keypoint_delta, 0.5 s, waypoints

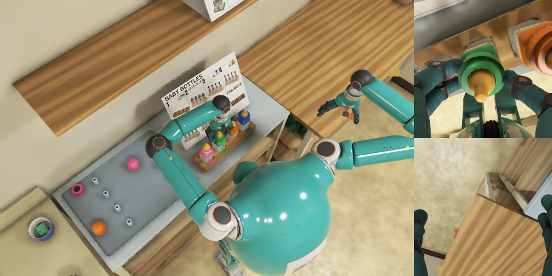R 554 1171 771, 0 100 1, -95 0 30, 126, tips 0 -75 146, 12 74 147, -12 74 147. L 75 1321 763, 2 100 -1, 94 -1 35, 43, tips 0 30 145, 12 -30 147, -12 -30 146. Base. Camera 1453, 1 87 49, 100 -2 0

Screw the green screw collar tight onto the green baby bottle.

R500500500 L500501497474500444527500559t500474491i500522494m500522494 B500500500
